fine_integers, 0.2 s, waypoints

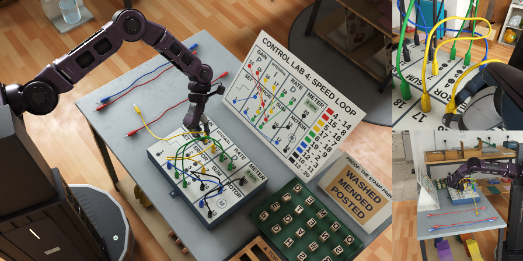R -98 -579 87, -51 -22 -83, -42 90 3, 3, tips 14 28 104, 14 48 106, 5 38 53, -8 36 47, -18 35 43. Base. Camera -690 -292 1170, 49 -21 -85, -39 -92 1
-9803,-57879,8677,5658,-24915,1382,270,1354,2751,10427,1359,4764,10558,547,3799,5332,-844,3595,4749,-1834,3467,4315,0,0,0

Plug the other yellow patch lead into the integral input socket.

-9878,-57926,8486,5740,-25280,1306,0,1454,4351,9827,1659,3064,9858,544,3738,5388,-851,3609,4782,-1785,3466,4375,-3,-1,0
